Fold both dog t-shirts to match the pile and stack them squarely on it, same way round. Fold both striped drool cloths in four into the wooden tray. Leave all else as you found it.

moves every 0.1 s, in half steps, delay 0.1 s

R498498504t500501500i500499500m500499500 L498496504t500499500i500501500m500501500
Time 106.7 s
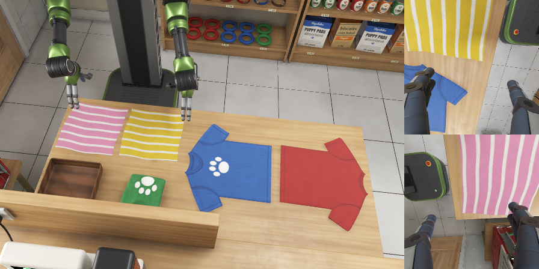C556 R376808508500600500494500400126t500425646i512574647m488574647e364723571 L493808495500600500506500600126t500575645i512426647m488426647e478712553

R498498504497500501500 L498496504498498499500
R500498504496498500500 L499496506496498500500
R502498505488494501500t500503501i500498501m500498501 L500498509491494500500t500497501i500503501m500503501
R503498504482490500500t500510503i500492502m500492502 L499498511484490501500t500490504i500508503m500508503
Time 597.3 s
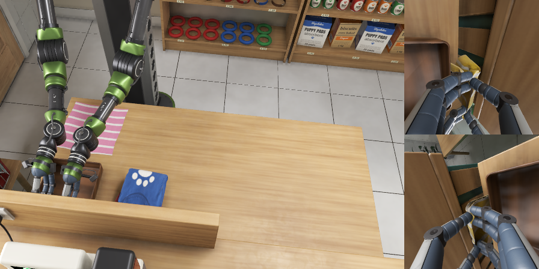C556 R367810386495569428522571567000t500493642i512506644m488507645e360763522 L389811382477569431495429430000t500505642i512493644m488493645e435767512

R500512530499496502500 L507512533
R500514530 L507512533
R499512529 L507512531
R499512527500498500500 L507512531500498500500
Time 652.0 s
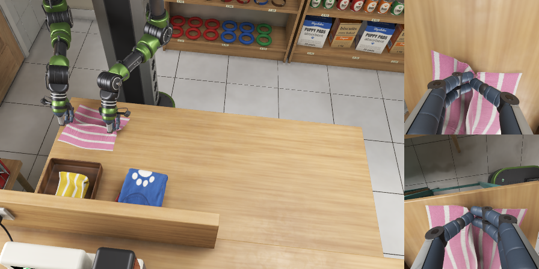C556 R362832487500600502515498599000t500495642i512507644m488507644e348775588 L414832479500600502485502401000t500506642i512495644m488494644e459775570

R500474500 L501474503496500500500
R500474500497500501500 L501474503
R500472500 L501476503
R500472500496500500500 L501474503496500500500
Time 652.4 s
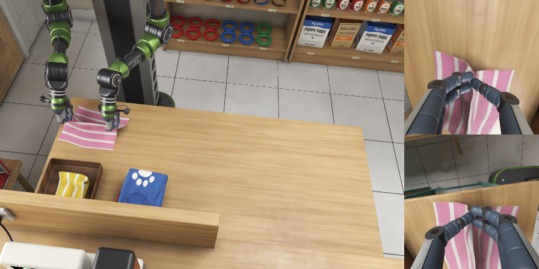C556 R362828487500600501515499599000t500495642i512507644m488507644e348775588 L414828479500600501485501401000t500506642i512495644m488494644e460775571

R502472501493500501500 L501474503496500500500
R502470501491500500500 L501470503493500501500
R501468503490500502500 L499468502490500502500
R499464502487500502500 L499466502487500502500
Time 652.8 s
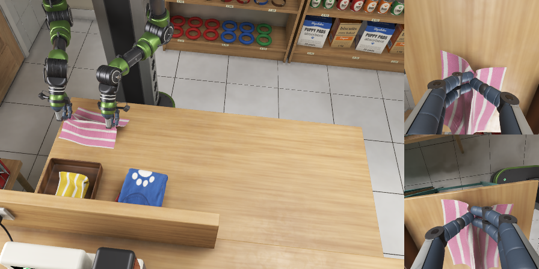C556 R362824486500600497515503599000t500495642i512507644m488507644e348775590 L414824479500600498485498401000t500506642i512495644m488494644e460775571

R499464502485500503500 L499464502485500503500
R499462502483500502500 L501462503483500502500
R502462501483500502500 L500462500480500503500
R500464500480500503500 L502464501480500503500
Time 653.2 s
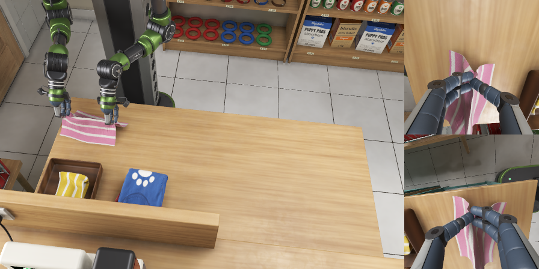C556 R362819486499599490515511598000t500495642i512507644m488507644e347775593 L414819479498599490485490402000t500506642i512495644m488494644e462775574

R500466500480500503500 L500466500480500503500
R499470502478500504500 L500468500480500503500
R501472503478500502500 L499472502478500502500
R501476503480500503500 L500474500478500502500
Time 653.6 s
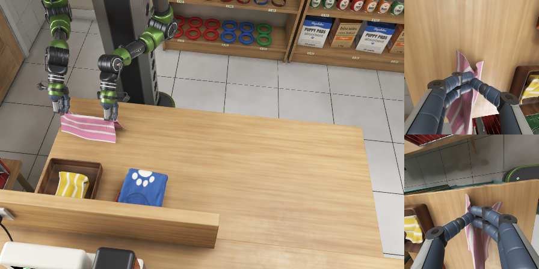C556 R362814486497598479515521597000t500496642i512507644m488507644e346775597 L414814478497598480485480403000t500506642i512495644m488494644e465774578

R500478500480500503500 L499478502478500502500
R501482498480500503500 L500482500480500503500
R499486497479500505500 L499486497479500505500
R500488496478500504500 L502490496478500504500
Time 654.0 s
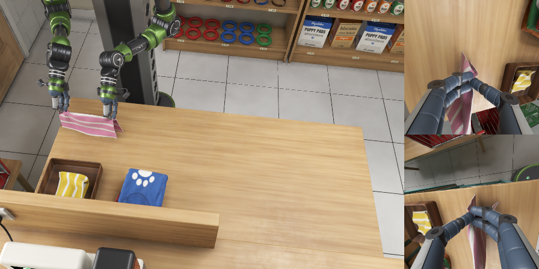C556 R362810485496595469514531594000t500496642i512507644m488507644e344774601 L414810478496595469486469406000t500506642i512495644m488494644e467774581

R498490495476500503500 L500490496478500504500
R499490493476500503500 L498490495476500503500
R499492493473500504500 L497492492475500505500
R498492490473500504500 L497492489473502504500
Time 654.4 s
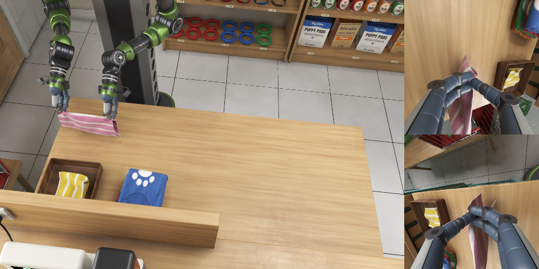C556 R362809484494590458514543589000t500496642i512507644m488507644e343773605 L414809476494591458487457410000t500506642i512495644m488494644e470773584

R498494490473500504500 L498494490473502504500
R498492487473500504500 L499494488473500504500
R497494489473500504500 L499494488473500504500
R498494487475500505500 L498494487473500504500
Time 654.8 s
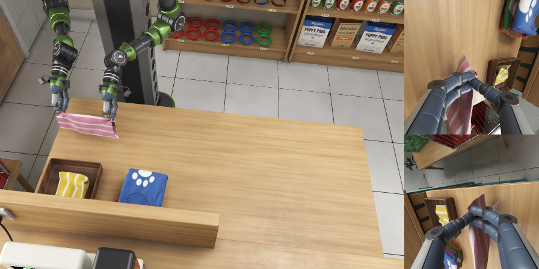C556 R362808482492583445513555582000t500496642i512507644m488507644e341772608 L413808474492584446488445417000t500506642i512495644m488493644e473772587

R499496488475500505500 L498496487476500503500t500488494
R499496488478500504500 L498494490478500504500i500510495
R498496490480498503500 L498496490480500503500
R498496490483500502500 L497496492482500504500
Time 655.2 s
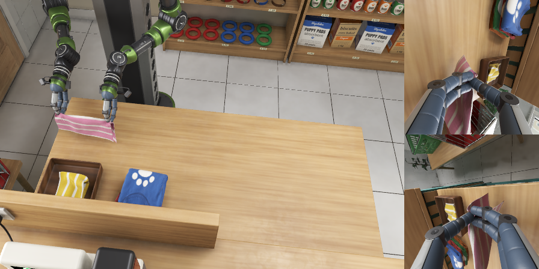C556 R361807479490576435512566575000t500496641i512507644m488507644e340772610 L413807472490576435489435425000t500505642i512495644m488493644e474771588

R499496493485500503500 L497496492485500503500
R500498496487500502500 L498498495488500501500
L499498497493500501500
L501498498496500500500
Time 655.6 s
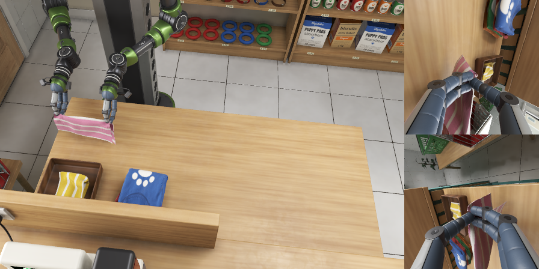C556 R361806478489570430510571569000t500496641i512507644m488507644e340772610 L413806470490570430489429430000t500505642i512495644m488493644e475771588

R500498500 L500498500
hold
hold
hold
R500500500
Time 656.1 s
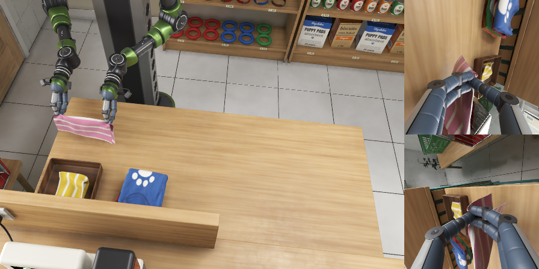C556 R361806478489569429510572569000t500496641i512507644m488507644e340771611 L413806470489569429490428431000t500505642i512495644m488493644e475771588

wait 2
L499500502
R501502503 L501502503
R501504503 L501504503
R500508504 L501508503
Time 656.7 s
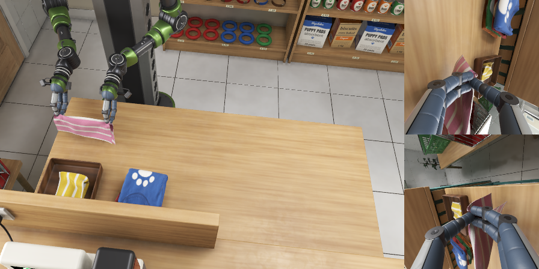C556 R361806478489569429510572569000t500496641i512507644m488507644e340772610 L412806470489569429490428431000t500505642i512495644m488493644e475771588

R500508504 L500508504
R502510505 L500510504
R502508505 L499510506
R502510505 L501510507
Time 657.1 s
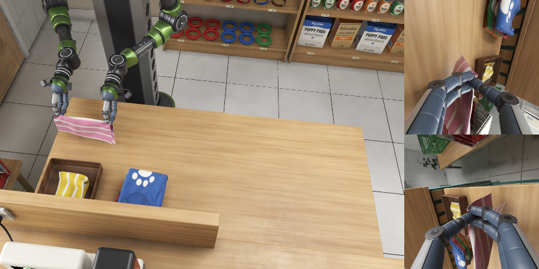C556 R361808478489569429510572569000t500496641i512507644m488507644e340771611 L413808470489569429490428431000t500505642i512495644m488493644e475771588

R501508507 L501510507
R502506510 L503508508
R502504513 L502508510
R502504513 L503508511497502501500
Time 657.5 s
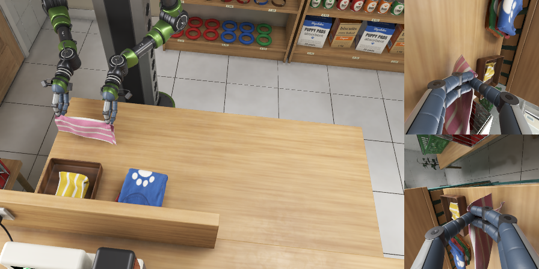C556 R361809479489569429510572569000t500496641i512507644m488507644e339771611 L413809471489569429490428431000t500505642i512495644m488493644e476771588

R503504515 L502508513
R503502515500502500500 L502508513497502501500
R502502517 L501508514497502501500
R502502517 L502508513496500500500
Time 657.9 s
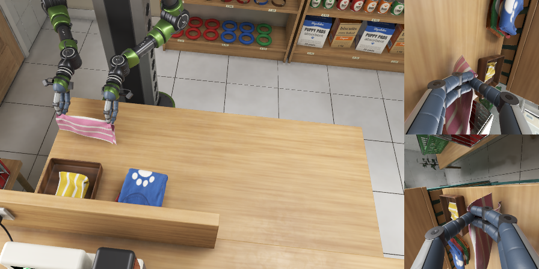C556 R362810481489569429510572569000t500496641i512507644m488507644e338771612 L413811473489569428489427432000t500505642i512495644m488493644e477771589

R501504514 L502508513
R502504513 L501508512496500500500
R502506510 L502508510
R502508510 L502510510497500501500
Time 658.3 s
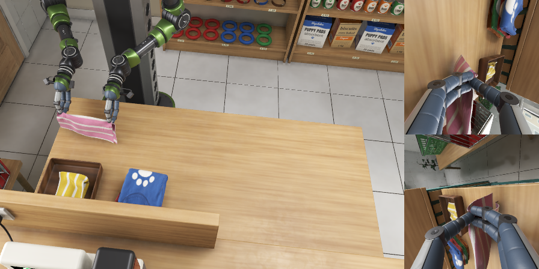C556 R362810483489569429511572569000t500496641i512507644m488507644e337770613 L413812475488567427489426434000t500505642i512495644m488493644e478770590

R500510509 L503512508497500501500
R501512507 L501512507
R501514507503500499500 L501512507497500501500
R501514507 L501512507497500501500
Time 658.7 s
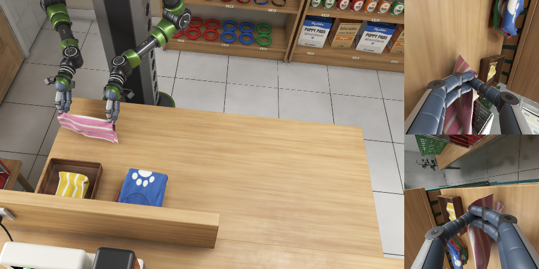C556 R362812484489569429511572569000t500496641i512507644m488507644e336770614 L413814476488566426489425435000t500505642i512495644m488493644e479770590

R501514507504500500500 L501514507
R502514505 L502514505497500501500
R502514505503500499500 L500512504
R501512503503500499500 L500510504497500501500
